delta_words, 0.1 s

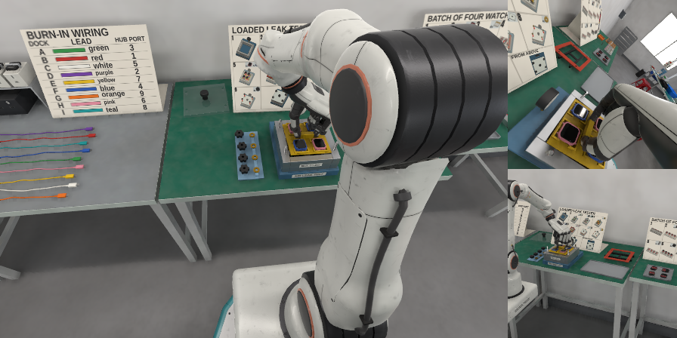R 169 565 554, -5 100 -7, 99 5 11, 22, tips 21 36 176, 21 95 177, 9 64 89, -14 61 80, -31 59 72. Base. Head -6 54. Camera 673, 0 81 59, 100 0 0

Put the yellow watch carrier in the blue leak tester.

R right 1 down 3 away 2 tipaway 0 close 15t502524494i504477493m500500500r500500500l501500500 B500500500 E500500
